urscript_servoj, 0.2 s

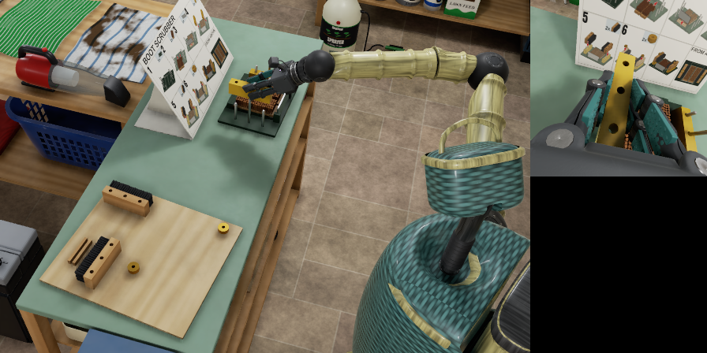R joints 116 65 72 114 73 44 37, 826 -280 157, 74 30 -59, 38 -93 0, 25. Torso joints 490. Camera -99 867 1417, 40 -53 -75, -76 -65 5
servoj([2.0281, 1.1308, 1.2540, 1.9837, 1.2730, 0.7689, 0.6540])
rq_move(197)
set_torso([0.490])

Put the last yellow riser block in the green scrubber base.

servoj([2.0245, 1.1321, 1.2507, 1.9841, 1.2712, 0.7652, 0.6542])
rq_move(255)
